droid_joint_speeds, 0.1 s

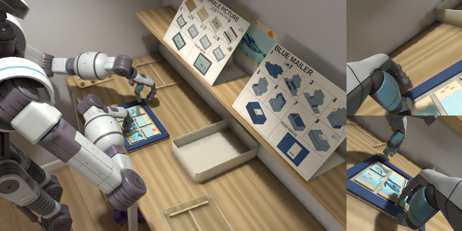R joints 48 35 -82 130 -1 -97 84, 440 3 78, 9 -1 -100, 100 -2 9, 35, tips 21 30 154, 34 85 155, 9 85 155. L joints 36 34 -40 110 19 -80 43, 647 149 81, -5 0 -100, -100 2 5, 35, tips 22 -30 153, 34 -85 155, 9 -86 155. Torso joints 548. Base. Camera -12 -1177 1342, 39 62 -68, 87 -50 5

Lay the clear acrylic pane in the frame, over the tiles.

[0.00, -0.01, 0.00, 0.01, 0.00, -0.02, 0.00, 0.71, 0.000, 0.000, 0.000, 0.000, 0.000, 0.000, 0.000, 0.000, 0.000, 0.00, 0.00, 0.00, 0.00, 0.00, 0.00, 0.00, 0.71, 0.000, 0.000, 0.000, 0.000, 0.000, 0.000, 0.000, 0.000, 0.000, 0.000, 0.000, 0.000, 0.00]
